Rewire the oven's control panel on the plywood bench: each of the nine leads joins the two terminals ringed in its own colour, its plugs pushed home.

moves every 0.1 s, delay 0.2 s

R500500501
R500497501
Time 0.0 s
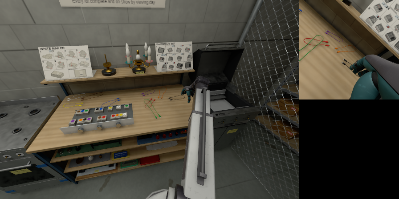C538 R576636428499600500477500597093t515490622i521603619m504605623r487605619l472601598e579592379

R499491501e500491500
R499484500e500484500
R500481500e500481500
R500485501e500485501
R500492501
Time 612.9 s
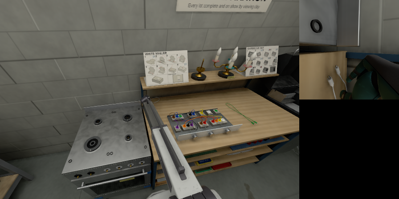C537 R495689493555572541439502579007t515529622i515566623m506536587r492531579l482532570e492645428

hold
hold
hold
R501507499499500501500
R502515498499499501500
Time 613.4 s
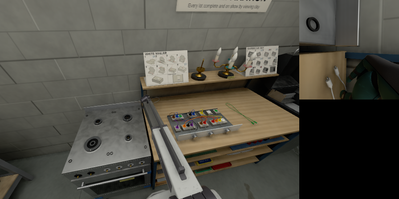C537 R495689494555572542439501579007t515529622i515566623m506536587r492531579l482532570e492645429

R503518498499499501500
R503517499499499501500
R502514500
R501512500
R500509500
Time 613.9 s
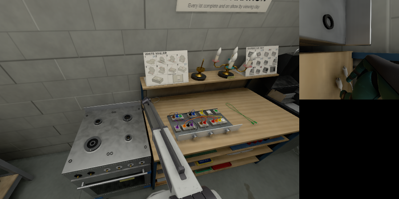C537 R496697493553574541438502578007t515529622i515566623m506536587r492531579l482532570e494652429

R500506500
R500504500
R501504500
hold
R501503501t502499500
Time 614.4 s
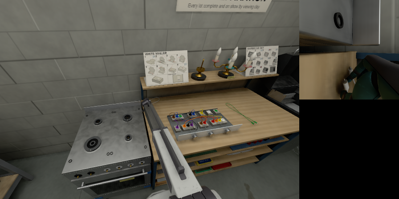C538 R499704487553574542436501577006t514530622i515566623m506536587r492531579l482532570e498658423

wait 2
Rt502503500i501496499
Rt502505500i501495499
Ri501496499
Rt501505500i500499500
Rt502505500i500501500
Rt502505500
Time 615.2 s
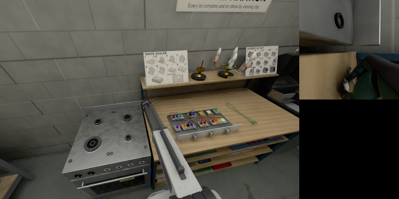C538 R499704488553574542436501577003t513532622i515565622m506536587r492531579l482532570e498658424

Rt502505500i500499500
Rt502505500i500501501
Rt502506499
Rt502506500i500498500
Ri500497500
Rt502505499i501496499
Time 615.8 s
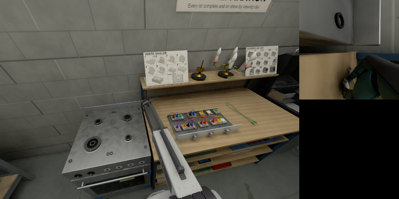C538 R499704488553574542436501577000t513537622i515565623m506536587r492531579l482532570e498658424

Rt502506499i501495499
Ri500497500
Ri500500501
Rt503505498i500502500
Rt504512495i501495499m500498497r500499497l501500498
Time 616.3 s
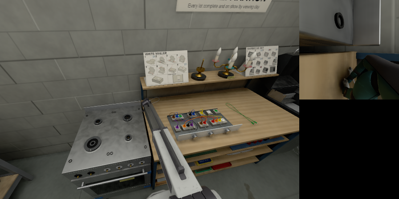C538 R499704488553574542436501577000t513539623i516564622m506537587r492531579l482532570e498658424

Rt504517492i502488497m500498496r500499496l501499496
R501502501t504518492i502486496m500498496r500499496l502499496
R501501500i502485496m500498496r500499496l502499496
R501499500m500498496r500499496l502500496
R501496500m500498496r500499496l501499496
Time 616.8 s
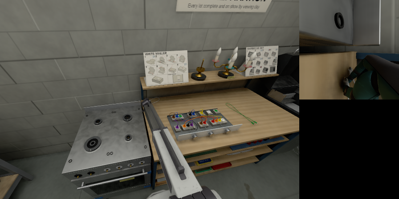C538 R499704488553574542436501577000t514542621i516563622m506537585r492530575l483531567e498658423

R501493501t502513495i502489498m500498496r500499496l501499496
R501491501t501508497i501494499m501498496r500499496l500499496
R501492500t501506498i501496499m501499496r500499496
Rt500506498m500499496r500499496
Rm500499496r500500496l500501499
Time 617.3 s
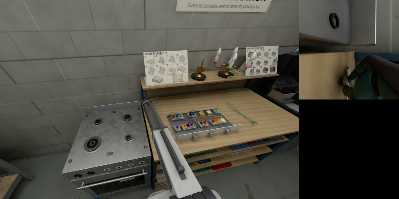C537 R496697493553574541438502578000t514541622i516563622m506536581r492529570l484530560e494652429

Rm500499496
Rt501510498i501494499m500499496
R501497496
R503492489
R505490476m500498498r500501498
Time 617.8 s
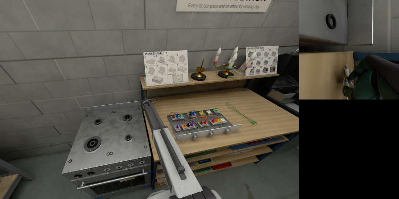C537 R496697493553574541438502578000t514541622i516563622m506535577r492529566l483531558e494651429

R507493463
R509496455
R510497452499501500500t501511495i500492498m501499497r499500498
R510497453497504502500t501513495i501490498l501500500
R510496454495508503500t501514494i501488497r499500497
